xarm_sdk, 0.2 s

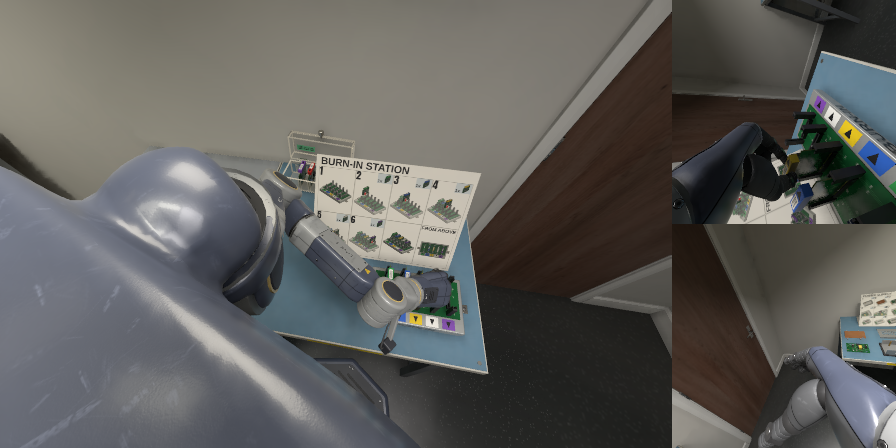R 406 -413 587, 58 48 -66, 61 -79 -4, 96, tips 15 -12 123, 21 106 124, 4 106 125, -13 107 122, -28 104 102. L 406 63 112, 56 35 -75, -55 84 -2, 5, tips 17 -32 125, 16 -60 126, 7 -45 63, -10 -43 56, -22 -41 51. Base. Head 45 56. Camera 83 49 722, 39 40 -83, 71 -70 0
right.set_servo_cartesian([406.0, -413.0, 586.5, -176.2, -48.2, 34.5])
right.set_gripper_position(850)
right.move_thumb(14.9, -11.9, 123.1)
right.move_index(21.1, 105.6, 124.2)
right.move_middle(3.9, 106.2, 125.3)
right.move_ring(-12.6, 106.7, 121.6)
right.move_little(-28.2, 104.4, 102.2)
left.set_servo_cartesian([406.2, 63.1, 111.6, -178.1, 41.4, -145.5])
left.set_gripper_position(48)
left.move_thumb(17.1, -32.2, 124.5)
left.move_index(15.7, -60.4, 125.7)
left.move_middle(6.9, -44.9, 63.0)
left.move_ring(-10.4, -42.7, 55.9)
left.move_little(-21.8, -41.5, 51.1)
base.move(0.0, 0.0, 0.0)
head.move(45.3, 55.7)

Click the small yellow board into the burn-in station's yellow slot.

right.set_servo_cartesian([406.4, -413.0, 586.2, -176.3, -48.2, 34.6])
left.set_servo_cartesian([406.0, 63.3, 110.9, -178.3, 41.4, -145.6])
left.set_gripper_position(72)
left.move_thumb(17.1, -30.9, 124.4)
left.move_index(15.4, -61.2, 125.6)
left.move_ring(-10.7, -43.0, 55.7)
left.move_little(-21.3, -41.0, 51.5)
head.move(45.2, 55.7)
